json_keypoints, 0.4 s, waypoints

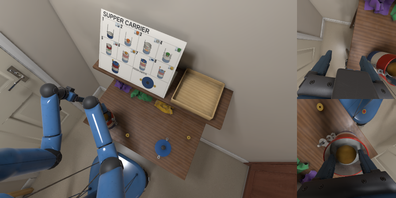R 398 180 151, 0 0 -100, -87 50 0, 63. L 424 378 193, 33 0 -95, 0 -100 0, 80. Base. Camera 293 -184 1037, 36 17 -92, 47 -88 2
{"right": {"points": [398.6, 180.0, 270.7, 434.1, 159.4, 150.6, 362.3, 201.0, 150.9]}, "left": {"points": [384.9, 378.3, 306.5, 423.9, 328.5, 193.0, 424.2, 428.3, 193.2]}, "base": [0.0, 0.0, 0.000]}

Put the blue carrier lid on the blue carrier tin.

{"right": {"points": [398.9, 169.9, 312.7, 436.4, 148.3, 193.4, 365.3, 191.1, 192.1]}, "left": {"points": [384.8, 378.2, 306.5, 423.9, 328.4, 193.0, 424.1, 428.2, 193.2]}, "base": [0.0, 0.2, 0.000]}
